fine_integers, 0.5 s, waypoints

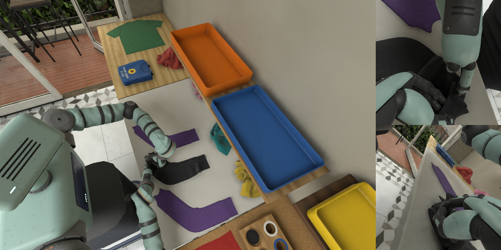R 324 8 790, 6 16 -98, 38 91 18, 0, tips 28 65 79, 24 92 102, 5 34 54. L 368 72 817, -49 60 -63, -21 62 75, 18, tips 13 -24 104, 18 -55 106, 4 -55 105. Base. Camera 403 -276 1696, 21 46 -86, 91 -40 1
32407,779,78983,6060,30386,2710,0,2756,6517,7901,2368,9198,10180,464,3359,5388,36769,7244,81684,5697,-24796,-10833,1788,1272,-2418,10439,1769,-5478,10554,358,-5455,10537,0,0,0

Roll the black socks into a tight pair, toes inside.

32432,717,78971,6061,30387,2708,0,2755,6510,7898,2466,9197,10180,466,3429,5371,37800,5945,83235,6107,-25817,-8937,2972,1261,-1848,10444,1768,-6150,10549,355,-6186,10541,6,-3,-1
